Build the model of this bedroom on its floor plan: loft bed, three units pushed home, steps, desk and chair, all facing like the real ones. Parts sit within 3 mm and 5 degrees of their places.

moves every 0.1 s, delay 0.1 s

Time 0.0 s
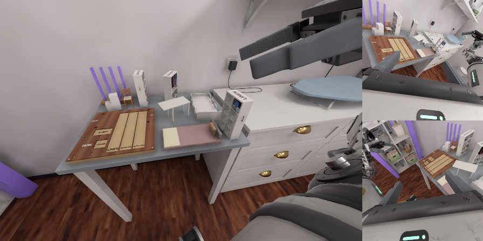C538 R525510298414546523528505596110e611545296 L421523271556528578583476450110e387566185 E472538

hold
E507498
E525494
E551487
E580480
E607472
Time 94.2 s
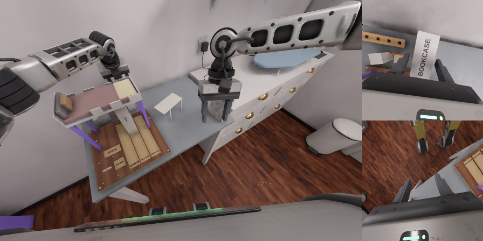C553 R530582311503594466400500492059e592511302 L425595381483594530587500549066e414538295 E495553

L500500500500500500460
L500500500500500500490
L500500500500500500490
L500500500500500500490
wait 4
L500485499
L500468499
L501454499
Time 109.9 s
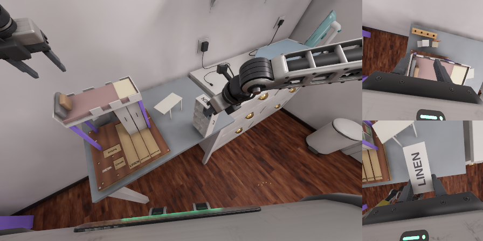C553 R529590326478592532582500557044e608515291 L401552335482594529586500551060e379508255 E495553

R457495473500502500500e460494527
R456493475500502501500e455494525
R455493476500502501500
R454494477500502500500
R453494479
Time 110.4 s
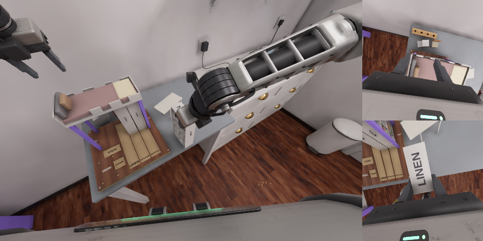C553 R504586312479592534584499553044e585511305 L401552335482594529586500551060e379508255 E495553

R452494481500501501500e444497511
R452495484
R452495485
R451495487500500500500
R450495489
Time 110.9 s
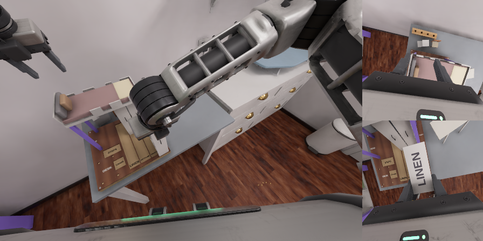C553 R477584302480592534585500552044e555511311 L401552335482594529586500551060e379508255 E495553

R450495490e451500490
R451496491
R456500493
R464505497500500501500
R478510502
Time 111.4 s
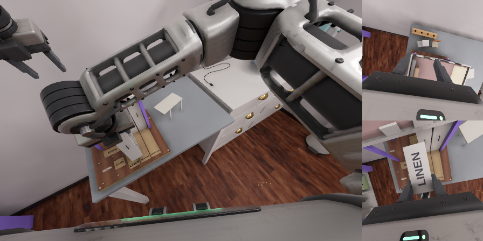C553 R451583298480592533585499552044e529513306 L401552335482594529586500551060e379508255 E495553

R491512505
R497509504
R499505502
hold
hold
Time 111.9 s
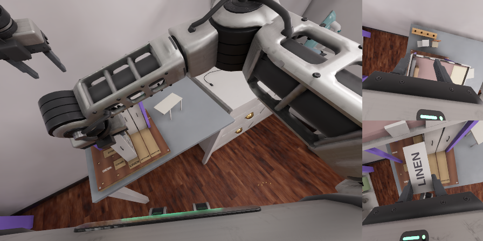C553 R447588299480592533585500552044e523517304 L401552335482594529586500551060e379508255 E495553

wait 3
R500501500
R499502500
R499504500
R500504500
R500504499
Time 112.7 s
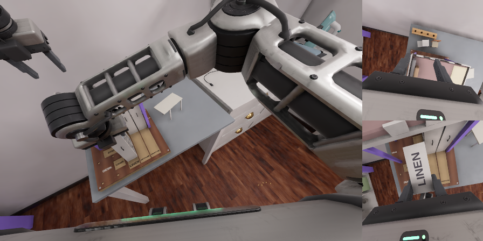C553 R447589299480592534585500552044e523518304 L401552335482594529586500551060e379508255 E495553

R500504499
R500503500
hold
hold
R497501506
R495501510500501500522
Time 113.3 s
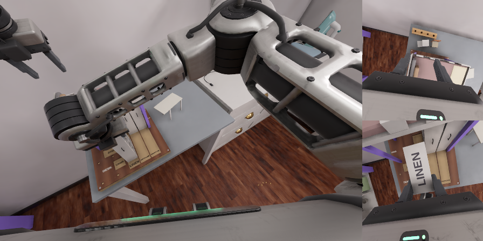C553 R446590299480592534585500552044e522518304 L401552335482594529586500551060e379508255 E495553

R496501507
hold
R500499500
hold
hold
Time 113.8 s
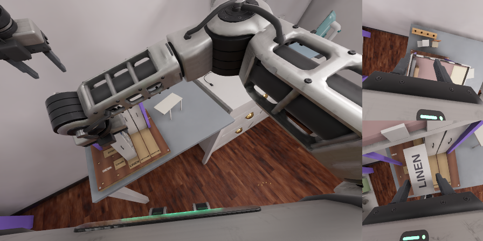C553 R445590302480592534586500551066e522519304 L401552335482594529586500551060e379508255 E495553

hold
R505491492
R510480485
R509465489501499500500
R508459497501498500500
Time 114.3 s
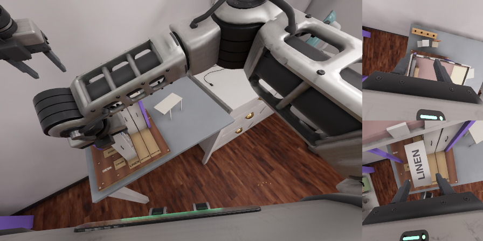C553 R448584298480592534586500551066e523516304 L401552335482594529586500551060e379508255 E495553

R520478503502496501500
R533505507505494503460
R539523509506494504460
R537532507505494504460
R534537506506493504467
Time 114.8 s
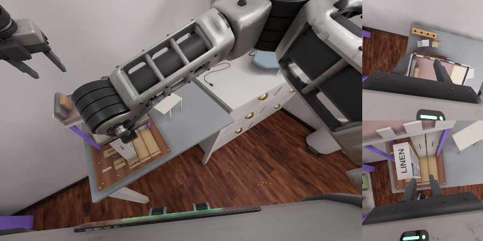C553 R462582301472588539581500559024e538511308 L401552335482594529586500551060e379508255 E495553

R528539504507493505500
R514542498507494507500e509529505
R497544492508494508500e492537502
R479540486508494508500e476543497 Le500500500
R467534484508496507500e466542491
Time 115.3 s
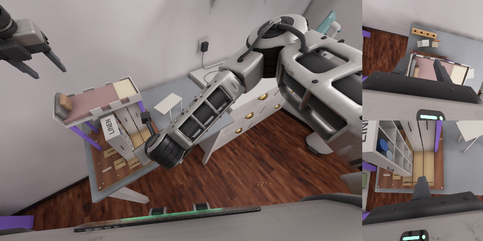C553 R470605299457578546573500569000e546526312 L401552335482594529586500551060e379508255 E495553

R461530483507498507500e462539486
R461526484507498507500e460529482
R466519494505498505500e465511484
R472512506503499503500e475499489
R479505516e491502495
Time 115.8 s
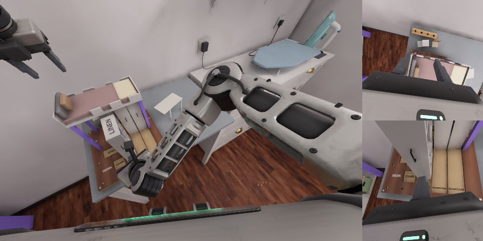C553 R450619293446566552570500572000e526543305 L401552335482594529586500551060e379508255 E495553

R485501520e504508500
R487500522e509509502
R487500522e508511501
R487499523e506511500
R487499522e504510499
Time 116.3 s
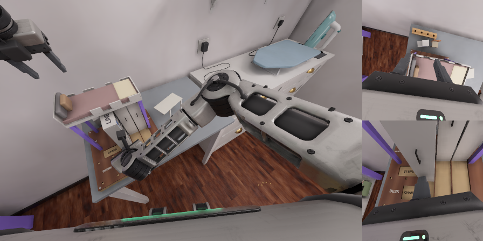C553 R442620304446566552570500572000e526546304 L401552335482594529586500551060e379508255 E495553

R486500522
R487500522
R488500519
R490499516
R493500511
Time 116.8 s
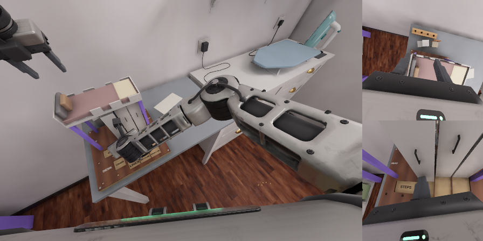C553 R435620316446566552570500572000e526549303 L401552335482594529586500551060e379508255 E495553

R495500508
R498500504
hold
hold
R511498491 L497507506500492500496
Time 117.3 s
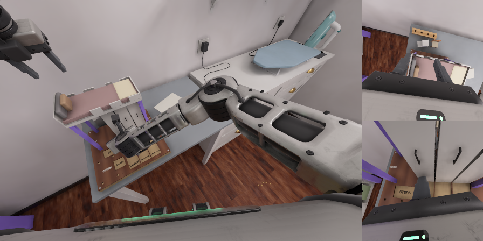C553 R433620319446566552570500572000e524549302 L401552335482594529586500551060e379508255 E495553

R524495483499500499540 L495514512500484500500
R536490489498501498540e525485515 L494519516499479499500
R546485500497502497540e533477518 L493522518499476499500e513497524
R550483504496502496532e540475517 L493524518499475499500
R551482505496502496500e540475513 L494524517500475499500
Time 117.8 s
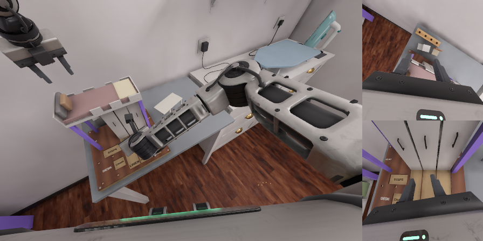C553 R451615315449569551571500571054e536543308 L398561343475595520563500578056e383508264 E495553

R551483504496502495500e541473510 L494525515500474499500
R551483504495503495500e541473506 L495526514500474499500
R552484503495503495500e542473503 L496527514500475499500
R553484502494503494500e542471498 L497527513500475499500
R553484502493503494500e544470494 L497528512500475498500
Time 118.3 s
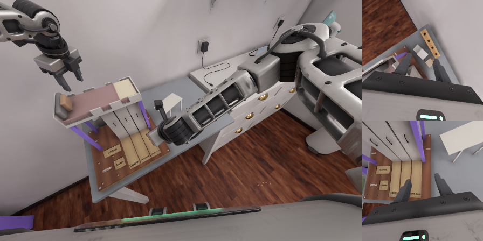C553 R479605317457578547574500567059e559528313 L395576351471595505518500598056e392511278 E495553

R552484502494503494500e543469490 L498528511500475498500
R552484501494503494500e544468486 L499528509501475499500
R552485500493503494500e548478481 L500529506501475499500
R553484501494503495500e554486474 L502528503501475499500
R553483501494503495500e556494468 L504528500501475499500
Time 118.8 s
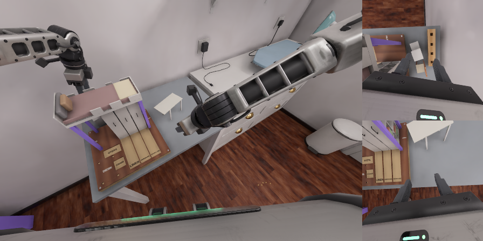C553 R508596317468586539578500563059e584514306 L395592356475596492469500595056e403522290 E495553

R552482500494503495500e555500463 L505528497501475499500
R551482500495502496500e551502458 L505527495501476499500
R551482501495502496500e546506455 L504523495501480499500
R550483501495502496500e540510454 L504517496501485499500
R543485500496502496500 L503509498500492499500
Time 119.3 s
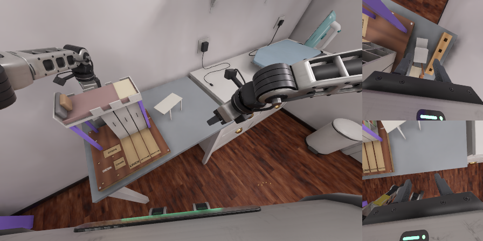C553 R536586317477592532581500559059e613513284 L397606354482597483431500573056e410532294 E495553

R534488499496502497500 L501503499500498500500
R519493500
L499499500
L499499501500500500500
hold
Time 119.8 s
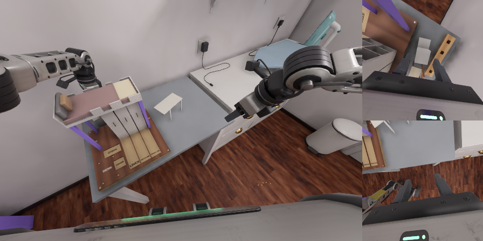C553 R548582317480594528582500558059e623517271 L398608354483597483428500570056e410533294 E495553

hold
L500509499
L498517498
L497519498
L498516498
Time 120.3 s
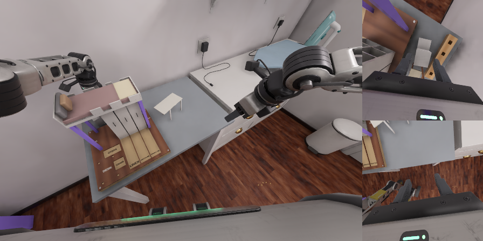C553 R548582317480594528582500557059e623517271 L397612353483597482428500570056e411536294 E495553

L499509499
L500503500
hold
L500500500500500500460
L500500500500500500460
L500500500500500500460
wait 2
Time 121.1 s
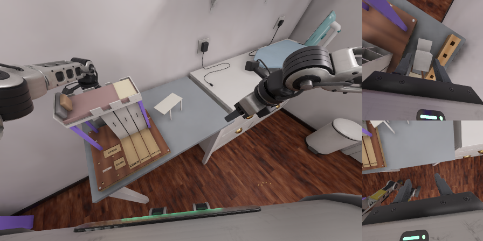C553 R548582317480594528582500557059e623517271 L397616353483597483428500569056e412539294 E495553

L500500500500500500490
L500500500500500500490
L500500500500500500490
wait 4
L499485501500502500500
L498468503500505500500
L497456507500510500500
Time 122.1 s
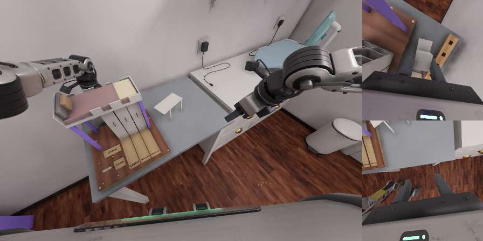C553 R548582317480594528582500557059e623517271 L396609353482597483431500572037e410534294 E495553

L496450510500515500500
L495447512500517500500
L495448512500517500500
L496448513500517500500
L497448512500518500500
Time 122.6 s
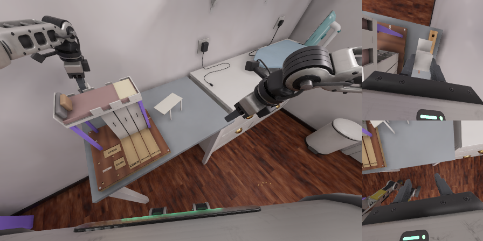C553 R548582317480594528582500557059e623517271 L394584359479597489453500588037e409523293 E495553

L502448511500520500500
L508449510500523500500
L518453507500527501500
L529459503500530501500
L538468499500531500500
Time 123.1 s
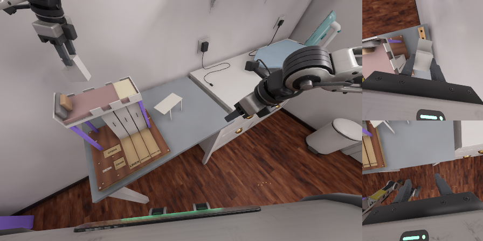C553 R548582317480594528582500557059e623517271 L399556364475597500497500600037e412510293 E495553

L545478495500531499500
L550488493500530500500
L552494491500529500500
L553498490499527499500e501491496
L553500489499526499500
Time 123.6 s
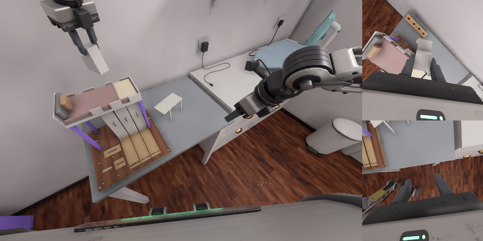C553 R548582317480594528582500557059e623517271 L426547361479597513553500585037e408501288 E495553

L554501488500526500500
L554501488500527500500
L553501489500527499500
L553503488499527499500
L553507487499527500500
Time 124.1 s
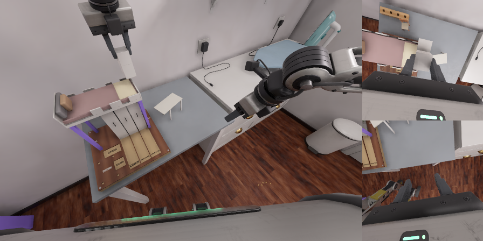C553 R548582317480594528582500557059e623517271 L458548353490597522590500543037e414499290 E495553

L551511485500528500500
L547518483500529499500
L542526482500529499500e508509507
L535534481500528500500
L527540480500526500500
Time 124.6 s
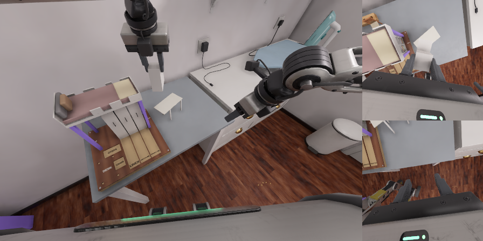C553 R548582317480594528582500557059e623516271 L482558345502597524600500494037e419501293 E495553

L518545480500524499500
L511548481500521499500
L505549481500519500500
L503550481500518500500
L502550482500517500500e496523502
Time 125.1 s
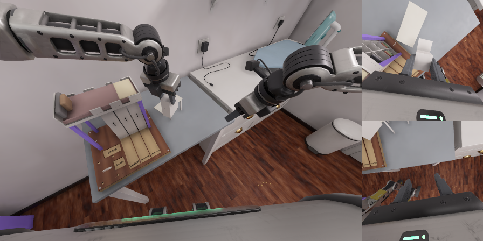C553 R548582317480594528582500557059e623517271 L489584334512597521588500453037e418514296 E495553

L501549482499516500500e499522502
L501545484500515500500
L501541488500512500500
L501530493500506500500
L500519497500502500500
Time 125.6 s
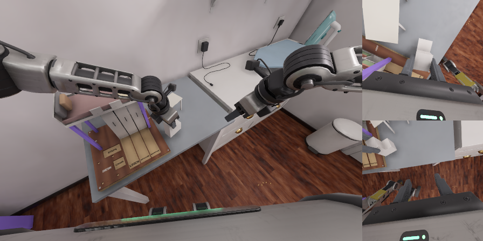C553 R548582317480594528582500557059e623516271 L490610325517597517573499431037e417528298 E495553

L500510499
L500505500
L500502501
hold
hold
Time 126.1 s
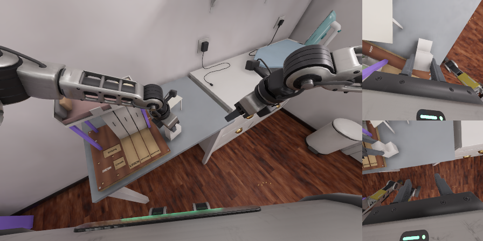C553 R548582317480594528582500557059e623516271 L490614325517597517572499431037e418530298 E495553

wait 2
L499502500500500499500
L499504500
L500504499
L500503499
L500502500
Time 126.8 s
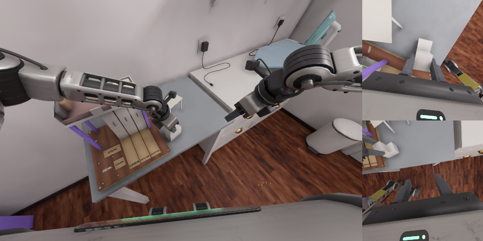C553 R548582317480594528582500557059e623516271 L490615325518597517572499431037e417531298 E495553

hold
hold
L500501500500500500519
hold
hold
hold
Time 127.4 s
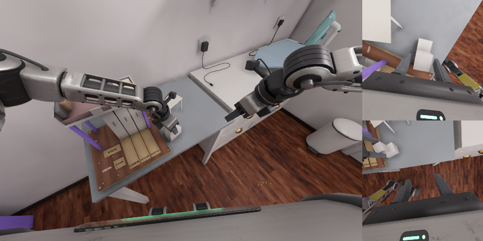C553 R548582317480594528582500557059e623516271 L490616325518597517572499431056e417532298 E495553

R501500501 L500498500
R506500506500504500500 L499488498499503501500
R512500511500510500500 L498478497498507502500
R516500515500513500500 L501480499497513504500
R517500517500515500500 L505487502496518506504
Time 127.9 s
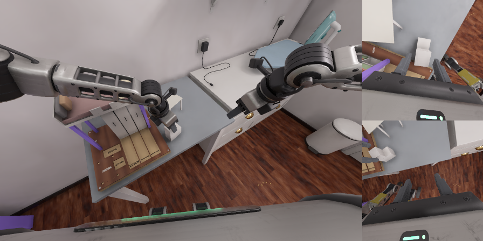C553 R552582321483594530587500549059e623517270 L489609325517598514567499426056e417529297 E495553

R518500518500516500500 L506490503495520507500
R519500518500516500500 L504491502495520507500
R518500518500516499500e498495503 L503494500496520507500
R517500517500515499500 L502496500497521508500
R514500514501513500500 L500498499498521508500
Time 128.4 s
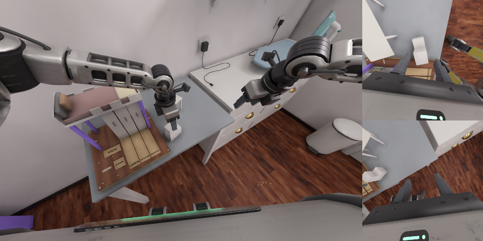C553 R562582331493594533598500521059e623517270 L492605325506600501534499406060e424525300 E495553

R511501510501510500500 L499500498499520508500e517493504
R506501506500505500500 L498502497499520508500
R502500502 L498502498500520508500
L498503498501521508500
L498502498501521509500
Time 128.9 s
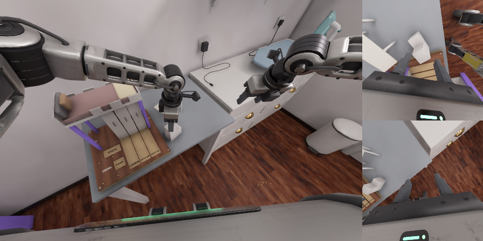C553 R566582334497594534600500509059e622516271 L491605324491600500495500400060e433523302 E495553

L499502498501520509500
L499502499502520508500
L499502499503520507500
L499501500504520507500
L500501501504520507500
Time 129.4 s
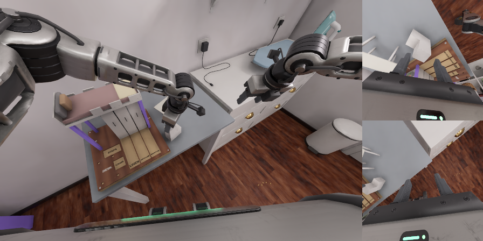C553 R566582334497594534600500509059e623516271 L490606324477597511457500410060e440522303 E495553

L500502501504520507500
L501501501504517505500
L501501500503512504500
L500500500502506502500
L500500500
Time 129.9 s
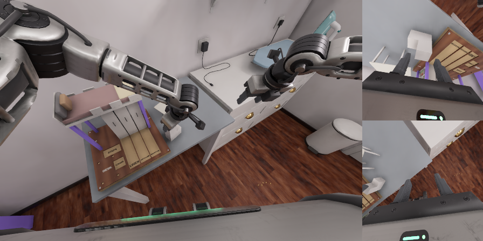C553 R566582334497594534600500509059e623516271 L491607324473593525431500427060e444519303 E495553

hold
hold
L499508501
L497516502
L496518503
L496518503
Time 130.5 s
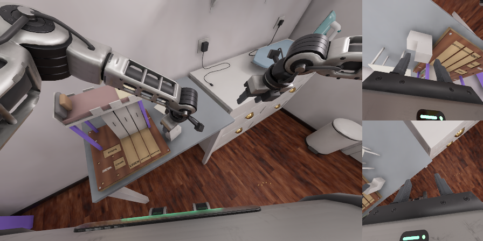C553 R566582334497594534600500509059e622516271 L490611324473593526431500427060e444521303 E495553

L497518502
L498515502
L498509502
hold
hold
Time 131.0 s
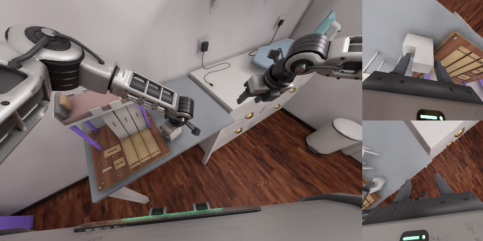C553 R566582334497594534600500509059e623516271 L488619326473593526431500427060e445527303 E495553

L500500500500500500460
L500500500500500500460
L500500500500500500460
L500500500500500500490
L500500500500500500490
L500500500500500500490
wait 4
L499485500500501500500
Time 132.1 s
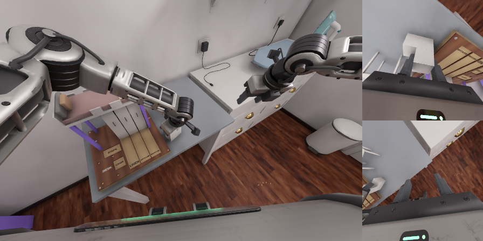C553 R566582334497594534600500509059e623516271 L488619326473593526431500427041e445527303 E495553

L496472501500502500500
L484469499500504500500
L471475494500507500500
L461486489500507500500
L455497485500505500500e461487489
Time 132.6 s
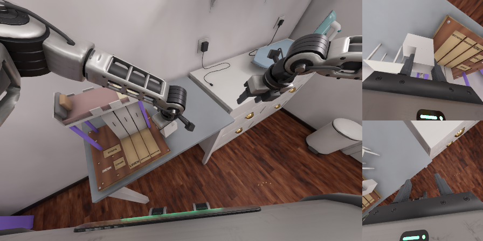C553 R566582334497594534600500509059e623516271 L479606324475593528425500434041e430515301 E495553

L453502483500505500500e459492486
L453502482499505500500e451504481
L453502482499504500500e443518474
L452502482500504500500e440525465
L452502482500504501500e442521458
